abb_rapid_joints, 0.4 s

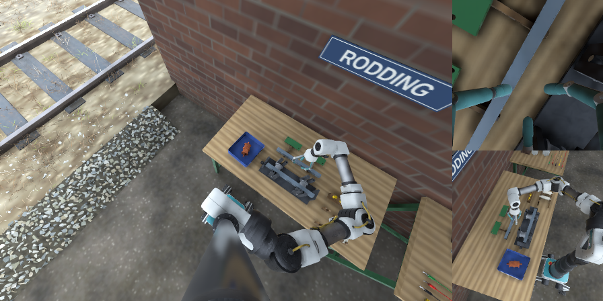R joints 71 41 -78 79 -104 87 37, 578 -197 90, -1 0 -100, -100 0 1, 53, tips 0 -32 200, 29 17 200, -28 17 200. Torso joints 471. Base. Camera 24 25 1120, 28 22 -93, 61 -79 -1
MoveAbsJ [70.6,41.4,-77.6,79.1,-103.9,87.0,36.5], vmax, fine, tool0;
g_MoveTo 52.5;
Set_thumb [0.0,-32.2,199.8];
Set_index [28.7,16.6,199.8];
Set_middle [-28.2,16.6,199.8];
Set_torso [470.6];
Set_base [0.0,0.0,0.0];

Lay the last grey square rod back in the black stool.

MoveAbsJ [70.5,38.5,-77.8,72.7,-104.7,85.2,33.2], vmax, fine, tool0;
g_MoveTo 52.1;
Set_thumb [0.0,-32.0,199.8];
Set_index [28.8,16.5,199.8];
Set_middle [-28.4,16.9,199.8];
Set_base [0.1,0.1,0.0];
